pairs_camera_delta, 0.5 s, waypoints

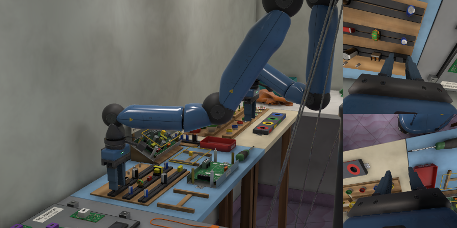R 326 12 2128, 1 97 24, -42 22 -88, 45. L -173 222 1628, 1 97 24, -44 22 -87, 34. Base. Camera 650, -1 -97 -24

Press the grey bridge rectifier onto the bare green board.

L: position x=-1 y=+11 z=+3 rotation rx=+0.0 ry=+0.0 rz=+0.1 grip=-34 | base forward=+0 left=+0 turn_left=+0.0
